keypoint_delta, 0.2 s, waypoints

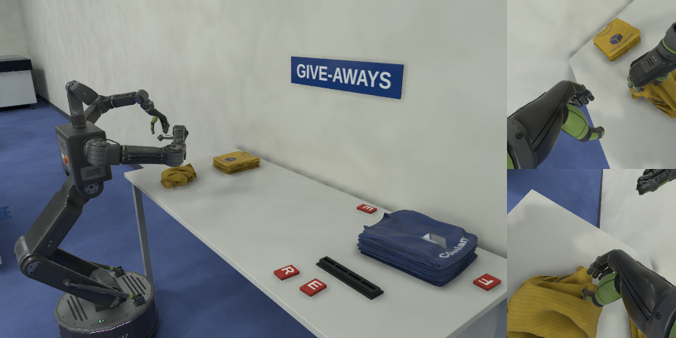R -450 739 2210, 2 100 -6, -31 6 95, 30, tips 15 24 124, 21 69 125, 4 70 126, -12 70 122, -28 72 110. L -560 585 2321, -11 99 -9, -81 -14 -56, 59, tips 15 -10 124, 21 -84 126, 4 -84 125, -13 -84 121, -27 -87 109. Base. Camera 828, -1 34 94, 100 3 0

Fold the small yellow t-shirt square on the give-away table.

R498511499503500495499501503t500499499i500500500m500499499r500500500l500500500 L500500500504501503497499498t500500500i500501500m500500500r500500500l500500500 B500500500
